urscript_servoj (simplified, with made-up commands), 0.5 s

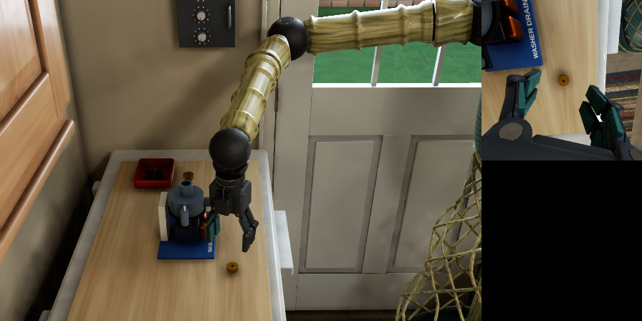R joints 79 31 88 86 -98 -80 9, 822 -48 961, 0 0 -100, -73 68 0, 75. Torso joints 803. Base. Camera 1138 869 1738, -30 -81 -51, -94 35 0
servoj([1.3809, 0.5442, 1.5328, 1.5044, -1.7070, -1.3982, 0.1495])
rq_move(85)
set_torso([0.803])
set_base([0.000, 0.000, 0.0000])

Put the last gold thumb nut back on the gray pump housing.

servoj([1.3535, 0.5191, 1.5040, 1.4769, -1.7297, -1.3572, -0.0017])
set_base([0.000, 0.000, 0.0004])
